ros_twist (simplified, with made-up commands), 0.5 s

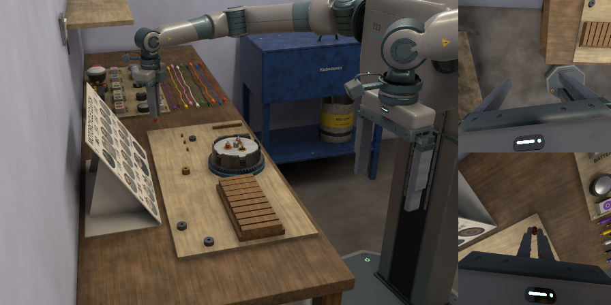R 620 -571 886, 0 0 -100, -71 -71 0, 15. L 455 390 1081, 0 0 -100, 0 -100 0, 128. Base. Camera 1021 976 1552, -36 -81 -46, -91 41 -2

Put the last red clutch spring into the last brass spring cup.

right_twist: {linear: {x: -0.079, y: 0.175, z: 0.083}, angular: {x: 0.00, y: 0.00, z: 0.00}}
right_gripper: {position: 0.000}
left_twist: {linear: {x: 0.000, y: 0.000, z: 0.000}, angular: {x: 0.00, y: 0.00, z: 0.00}}
left_gripper: {position: 0.128}
cmd_vel: {linear: {x: 0.000, y: 0.000}, angular: {z: 0.000}}
